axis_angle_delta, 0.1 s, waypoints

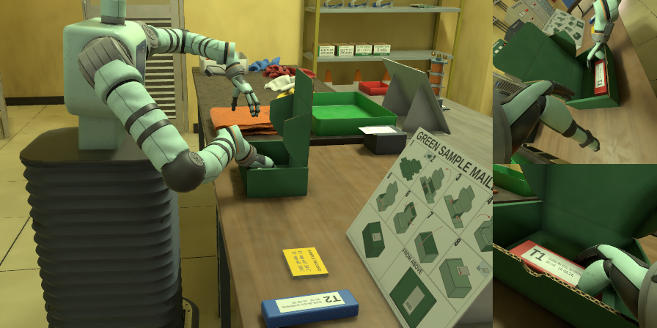R 433 -24 21, -2 47 -88, 100 5 0, 57, tips 12 4 104, 18 74 105, 4 74 106. L 395 192 172, 1 1 -100, -65 76 0, 81, tips 12 10 103, 18 -89 104, 4 -89 105. Base. Camera 298 -1347 564, 6 93 -35, 100 -7 0

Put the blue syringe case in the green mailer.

right position: 0.0 0.0 1.5; rotation: 0.01 0.99 -0.15 0.2; gripper: 5.7; thumb: 0.0 0.0 0.0; index: 0.0 0.0 0.0; middle: 0.0 0.0 0.0
left position: 0.0 0.0 0.0; rotation: -0.26 0.61 -0.75 0.8; thumb: 0.0 0.0 0.0; index: 0.0 0.0 0.0; middle: 0.0 0.0 0.0
base: 0.0 0.0 0.0
